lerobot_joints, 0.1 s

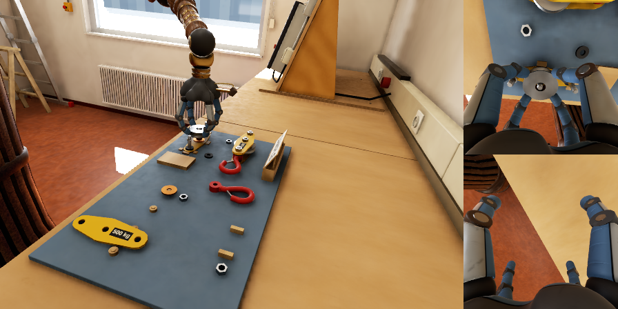R joints 1 98 86 119 81 90 139, 353 -669 1252, 1 -1 -100, 17 -99 1, 195, tips 0 -110 179, 109 0 179, 0 109 179, -109 0 179. L joints 62 90 -111 122 -102 72 14, 552 295 1026, 0 0 -100, 68 -74 0, 68, tips 0 43 179, 44 0 178, 0 -45 178, -44 0 178. Torso joints 485. Base. Camera 771 -603 1416, -9 88 -47, 99 15 8
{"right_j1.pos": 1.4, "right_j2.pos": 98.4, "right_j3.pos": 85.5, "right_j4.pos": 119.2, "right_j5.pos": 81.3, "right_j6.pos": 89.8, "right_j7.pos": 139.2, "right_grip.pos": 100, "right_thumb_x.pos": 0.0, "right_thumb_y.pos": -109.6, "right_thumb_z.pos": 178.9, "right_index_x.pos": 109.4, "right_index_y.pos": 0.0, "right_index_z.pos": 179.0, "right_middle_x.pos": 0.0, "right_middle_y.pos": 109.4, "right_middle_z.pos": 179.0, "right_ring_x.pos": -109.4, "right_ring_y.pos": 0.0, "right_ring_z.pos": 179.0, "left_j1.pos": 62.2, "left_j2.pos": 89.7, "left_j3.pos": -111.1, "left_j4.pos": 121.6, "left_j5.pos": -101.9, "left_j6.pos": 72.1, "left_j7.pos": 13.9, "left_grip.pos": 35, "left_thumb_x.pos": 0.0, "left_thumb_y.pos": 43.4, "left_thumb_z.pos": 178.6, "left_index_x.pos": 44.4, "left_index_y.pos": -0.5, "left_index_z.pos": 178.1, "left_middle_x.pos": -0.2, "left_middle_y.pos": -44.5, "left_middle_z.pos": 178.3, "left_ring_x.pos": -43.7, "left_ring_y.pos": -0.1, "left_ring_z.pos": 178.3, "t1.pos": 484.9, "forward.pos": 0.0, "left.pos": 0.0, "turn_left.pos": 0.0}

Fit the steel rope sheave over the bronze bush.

{"right_j1.pos": 1.4, "right_j2.pos": 98.4, "right_j3.pos": 85.5, "right_j4.pos": 119.2, "right_j5.pos": 81.3, "right_j6.pos": 89.8, "right_j7.pos": 139.2, "right_grip.pos": 100, "right_thumb_x.pos": 0.0, "right_thumb_y.pos": -109.6, "right_thumb_z.pos": 178.9, "right_index_x.pos": 109.4, "right_index_y.pos": 0.0, "right_index_z.pos": 179.0, "right_middle_x.pos": 0.0, "right_middle_y.pos": 109.4, "right_middle_z.pos": 179.0, "right_ring_x.pos": -109.4, "right_ring_y.pos": 0.0, "right_ring_z.pos": 179.0, "left_j1.pos": 62.2, "left_j2.pos": 89.5, "left_j3.pos": -111.4, "left_j4.pos": 121.5, "left_j5.pos": -102.3, "left_j6.pos": 72.0, "left_j7.pos": 13.9, "left_grip.pos": 27, "left_thumb_x.pos": 0.0, "left_thumb_y.pos": 22.8, "left_thumb_z.pos": 170.6, "left_index_x.pos": 17.2, "left_index_y.pos": -0.2, "left_index_z.pos": 166.7, "left_middle_x.pos": -1.0, "left_middle_y.pos": -15.1, "left_middle_z.pos": 166.3, "left_ring_x.pos": -14.7, "left_ring_y.pos": 0.3, "left_ring_z.pos": 166.3, "t1.pos": 485.1, "forward.pos": 0.0, "left.pos": 0.0, "turn_left.pos": 0.0}
